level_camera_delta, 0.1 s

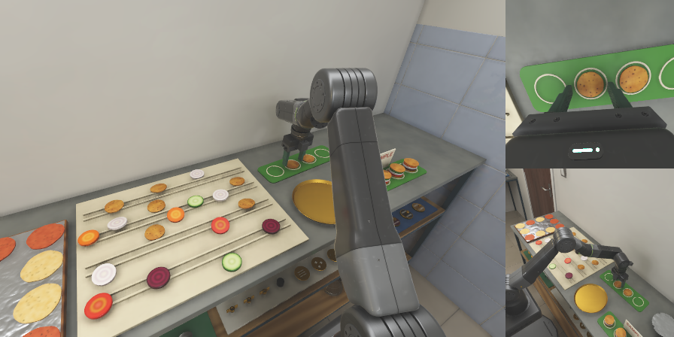R 181 570 825, -5 100 8, 87 0 49, 67. Base. Camera 601, 2 60 80, 100 -3 0

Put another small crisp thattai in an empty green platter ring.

R483474491497500498500 B500500500
